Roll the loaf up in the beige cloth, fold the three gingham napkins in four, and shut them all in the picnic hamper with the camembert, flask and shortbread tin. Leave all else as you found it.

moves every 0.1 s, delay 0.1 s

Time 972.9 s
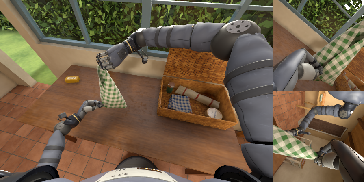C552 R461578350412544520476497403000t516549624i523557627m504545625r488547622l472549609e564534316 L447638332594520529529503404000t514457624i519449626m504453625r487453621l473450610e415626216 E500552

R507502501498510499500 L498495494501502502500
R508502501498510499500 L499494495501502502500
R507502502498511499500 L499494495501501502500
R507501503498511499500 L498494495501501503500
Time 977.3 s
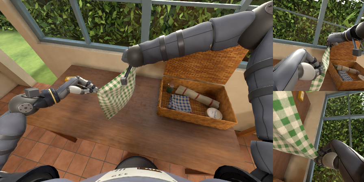C552 R499590368542573554422500562000t517549624i523559627m504545624r488547622l472549609e572524313 L455591323583555511495526404000t514457624i519449626m504453625r487453621l473450610e382604227 E500552

hold
hold
hold
hold
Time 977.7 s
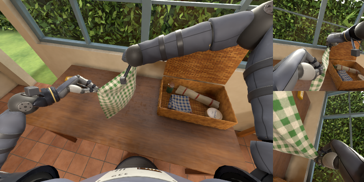C552 R500590368543573553422500563000t517549624i523559627m504545624r488547622l472549609e572524313 L455590323583555510495526403000t514457624i519449626m504453625r487453621l473450610e382604229 E500552

hold
hold
hold
hold
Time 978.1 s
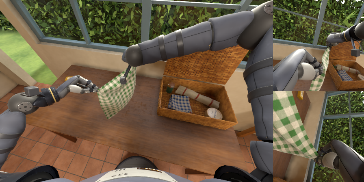C552 R499590368543573553422500563000t517549624i523559627m504545624r488547622l472549609e572524313 L455590323583555510495526403000t514457624i519449626m504453625r487453621l473450610e382604229 E500552

hold
hold
hold
hold
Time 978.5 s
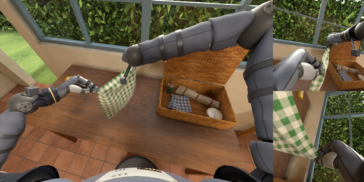C552 R499590368543573553422500563000t517550624i523559627m504545624r488547622l472549609e572524313 L455590323583555510495526403000t514457624i519449626m504453625r487453621l473450610e382604229 E500552

hold
R503501498 L502500497500501503500
R505501497501501499500 L504500495499502505500
R507501496 L505500494498502506500
R506501496501500499500 L505500494497501506500
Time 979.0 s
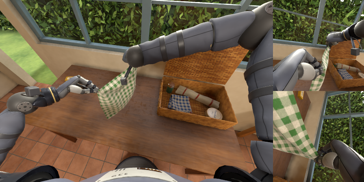C552 R500590367543573553422500563000t517550624i523559627m504545624r488547622l472549609e572524313 L455591322581557509493525403000t514457624i519449626m504453625r487453621l473450610e381602229 E500552

R506502496502500498500 L505500494497501506500
R506502495 L506500494498502506500
R506502495501500499500 L505501495498502506500
R506501496501500499500 L505501495498502506500
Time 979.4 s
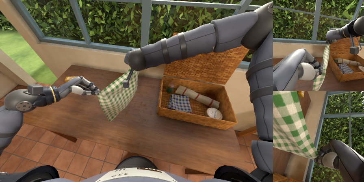C552 R503591365545570555423500564000t517550624i523559627m504545624r488547622l472549609e574524312 L458591319575565505489520403000t514457624i519449626m504453625r487453621l473450610e377598232 E500552

R504501498 L503500497
hold
R500500499
hold
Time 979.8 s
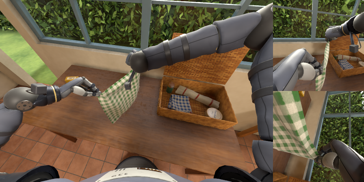C552 R505591365546570556423500563000t517550624i523559627m504545624r488547622l472549609e575524312 L459591318572569502486518403000t514457624i519449626m504453625r487453621l473450610e375596234 E500552

hold
hold
hold
R500502500 L500502500
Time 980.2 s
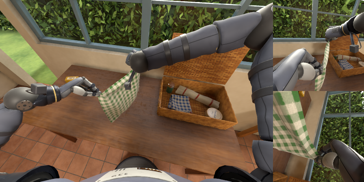C552 R505591364546570555423500564000t517550624i523559627m504545624r488547622l472549609e575524312 L459591318572569502486518403000t514457624i519449626m504453625r487453621l473450610e376596234 E500552

R500508500e499506499 L500508500e498505501
R500517500e499514499 L500516499e497513501
R500523500e500522500 L500523499e499521500
R500526500e500525501 L500526500e501524499
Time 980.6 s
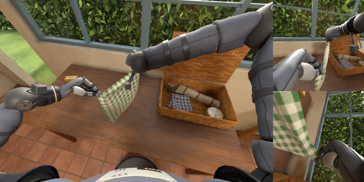C552 R505592364546570555423500564000t517550624i523559627m504545624r488547622l472549609e575523312 L459592318572569502486518403000t514457624i519449626m504453625r487453621l473450610e375595234 E500552

R500527500e500526501 L500527500e502525499
R500525500e500525501 L500525500e501524500
R500522500e500522500 L500522500e500522501
R500517500e501519499 L500517500e499520503
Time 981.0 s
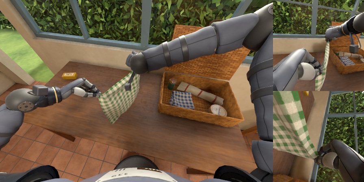C552 R505593364546570555423500564000t517550624i523559627m504545624r488547622l472549609e574524312 L459593318572569502486518403000t514457624i519449626m504453625r487453621l473450610e375596233 E500552

R500509500e501512498 L500509500e498513504
Le499504503
hold
hold
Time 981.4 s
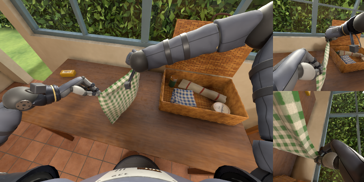C552 R505591364546570555423500564000t517550624i523559627m504545624r488547622l472549609e575523311 L459591318572569502486518403000t514457624i519448626m504453625r487453621l473450610e375595235 E500552

hold
hold
hold
hold
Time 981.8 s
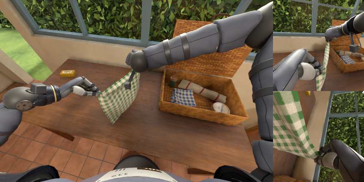C552 R505591365546570555423500564000t517550624i523559627m504545624r488547622l472549609e575523312 L459591318572569502486518403000t514457624i519448626m504453625r487453621l473450610e375595235 E500552

hold
hold
hold
hold
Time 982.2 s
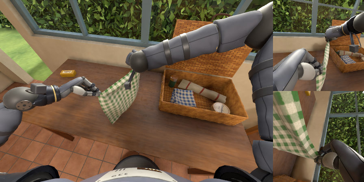C552 R505591364546570555423500564000t517550624i523559627m504545624r488547622l472549609e575523312 L459591318572569502486518403000t514457624i519448626m504453625r487453621l473450610e375595235 E500552

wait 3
R501504499 L501504499498500503500
R502509498 L502508499497499505500
R502511498 L503509499497499506500
R502511499 L503509499497499506500
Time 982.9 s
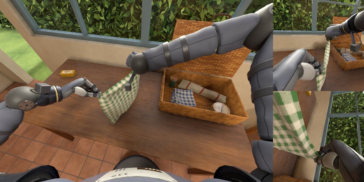C552 R505594364546570555423500563000t517550624i523559627m504545624r488547622l472549609e575524312 L459594317569573501486514402000t514457624i519448626m504453625r487453621l473450610e374594236 E500552

R502510499 L503509499497499506500
R502510499 L502509499497499506500
R499510502501499500500 L499509501497499507500
R496510505 L496509505498500507500
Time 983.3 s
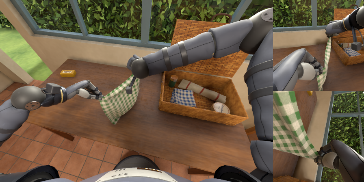C552 R506598364546569556423500563000t517550624i523559627m504545624r488547622l472549609e575527313 L460598317562579498486509401000t514456624i519448626m504453625r487453621l473450610e373592240 E500552

R494510506500500500500 L494509507499500506500
R493510506 L494509507499500506500
R491508507 L493508507499500505500
R491507508e495517505 L492507508499500504500
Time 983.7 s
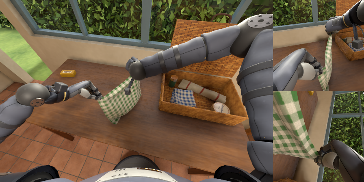C552 R503602366546569556422500563000t517550624i523559627m504545624r488547622l472549609e572531315 L457602320554584496486505401000t515456624i519448626m504453625r487453621l473450610e373591243 E500552

R491508509e496518505 L491507509498500503500
R492508509500500501500 L491507509498499503500
R491507509 L491507509499499503500
R491507509 L491507509499500503500
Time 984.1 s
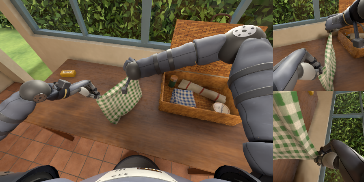C552 R499606370545570556422500563000t517550624i523559627m504545624r488547622l472549609e569537316 L453606323550586495486502401000t515456624i519448626m504453625r487453621l473450610e373590245 E500552

R490507509499500500500 L491507509499500503500
R491507509 L492507509499500503500
R491507509500500501500 L492507509
R491508509 L491507508501500502500
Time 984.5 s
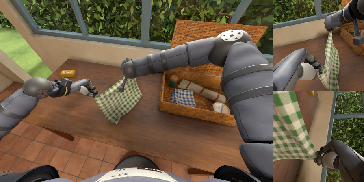C552 R495609374545570555423500563000t517550624i523559627m504545624r488547622l472549609e565540318 L449609327546588493486500401000t515456624i519448626m504453625r487453621l473450610e373590247 E500552

R491508508501500501500 L491507508
R491507508 L491507508501500501500
R492507509501500501500 L491507509501500501500
R491508509 L491508509
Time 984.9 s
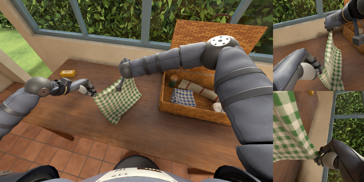C552 R491612378544571555423499563000t517550624i523559627m504545624r488547622l472549609e561544318 L445612331545589494486501401000t515456624i519448626m504453625r487453621l473450610e373590247 E500552

R491508509500499502500 L491508509501500501500
R491507508 L491508508501500502500
R491507508501500501500 L492507508
R491507509e486506500 L491507509501499501500
